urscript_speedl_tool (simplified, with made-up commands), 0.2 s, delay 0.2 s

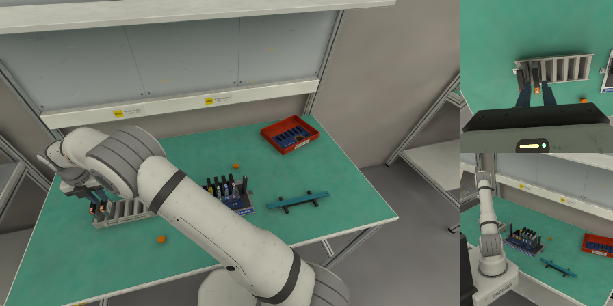R -454 648 390, 4 100 1, 97 -4 24, 22. Base. Camera 775, 0 73 68, 100 0 0

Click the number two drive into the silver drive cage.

speedl(in_tool([0.003, -0.002, 0.061, -0.03, 0.02, 0.00]), a=5)
rq_move(205)
set_base([0.000, 0.000, 0.00])
